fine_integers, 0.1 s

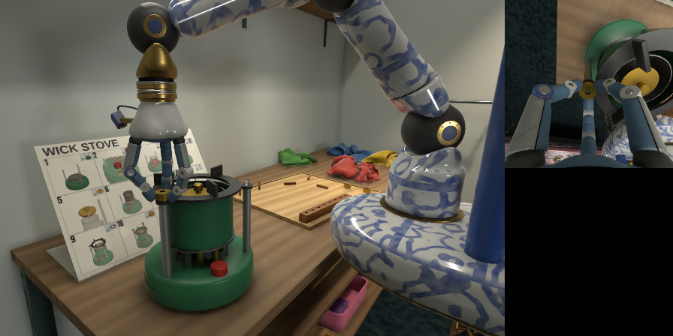R 376 423 222, 0 1 -100, -29 -96 -1, 21, tips 0 -19 146, 14 9 146, -17 9 146. Base. Camera -51 717 394, 60 -76 -25, -78 -63 1
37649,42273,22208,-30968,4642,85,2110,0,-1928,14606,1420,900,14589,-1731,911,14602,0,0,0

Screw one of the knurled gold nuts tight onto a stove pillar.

37612,42431,22179,-31109,3613,90,701,0,-1780,14557,1220,750,14539,-1432,709,14502,6,-5,-1
